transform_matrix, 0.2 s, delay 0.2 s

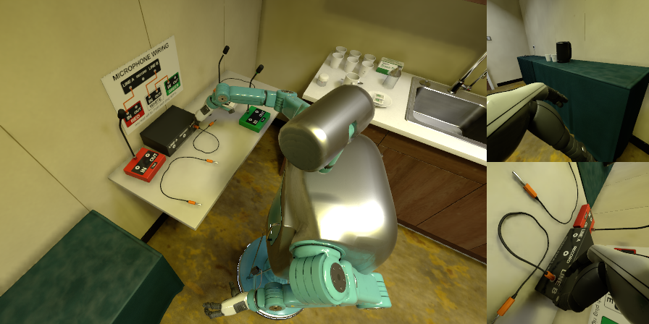R 543 -496 118, 32 -52 -79, 63 74 -23, 23, tips 15 20 124, 15 73 125, 6 43 74. L 285 248 -26, 56 -32 -76, -63 -77 -14, 96, tips 15 12 123, 21 -106 124, 4 -106 125. Base. Camera 233 378 960, 5 -60 -80, -99 -16 6
right matrix: -0.706 0.632 0.321 0.543 0.423 0.739 -0.525 -0.496 -0.568 -0.235 -0.789 0.118; gripper: 0.023; thumb: 0.015 0.020 0.124; index: 0.015 0.073 0.125; middle: 0.006 0.043 0.074
left matrix: 0.542 -0.627 0.560 0.285 -0.555 -0.767 -0.322 0.248 0.631 -0.136 -0.763 -0.026; gripper: 0.096; thumb: 0.015 0.012 0.123; index: 0.021 -0.106 0.124; middle: 0.004 -0.106 0.125
base: 0.000 0.000 0.000

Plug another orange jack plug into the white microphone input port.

right matrix: -0.531 0.832 0.158 0.528 0.628 0.512 -0.586 -0.529 -0.569 -0.212 -0.795 0.114; thumb: 0.016 0.020 0.124; middle: 0.006 0.044 0.074
left matrix: 0.542 -0.627 0.559 0.285 -0.555 -0.767 -0.322 0.248 0.631 -0.136 -0.764 -0.026
